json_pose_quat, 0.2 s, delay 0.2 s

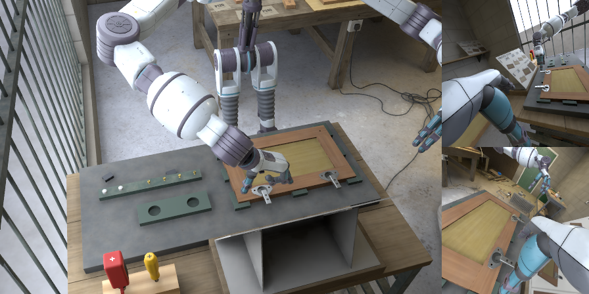R 710 -188 122, -1 2 -100, 3 100 2, 84, tips 22 -13 152, 22 129 153, 8 53 96. L 712 318 191, -4 -42 -91, -55 76 -33, 119, tips 21 14 152, 30 -130 154, 6 -130 154. Base. Camera 1407 -522 1078, -67 18 -72, 26 96 0
{"right": {"position": [0.710, -0.188, 0.122], "rotation": [0.006, -0.014, -1.000, -0.009], "gripper": 0.084, "thumb": [0.022, -0.013, 0.152], "index": [0.022, 0.129, 0.153], "middle": [0.008, 0.053, 0.096]}, "left": {"position": [0.712, 0.318, 0.191], "rotation": [0.082, 0.278, -0.936, 0.201], "gripper": 0.119, "thumb": [0.021, 0.014, 0.152], "index": [0.030, -0.130, 0.154], "middle": [0.006, -0.130, 0.154]}, "base": [0.000, 0.000, 0.000]}

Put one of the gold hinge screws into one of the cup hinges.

{"right": {"position": [0.706, -0.192, 0.122], "rotation": [0.006, -0.029, -1.000, -0.009], "gripper": 0.074, "thumb": [0.022, -0.003, 0.153], "index": [0.022, 0.123, 0.154], "middle": [0.008, 0.055, 0.093]}, "left": {"thumb": [0.021, 0.013, 0.152]}}
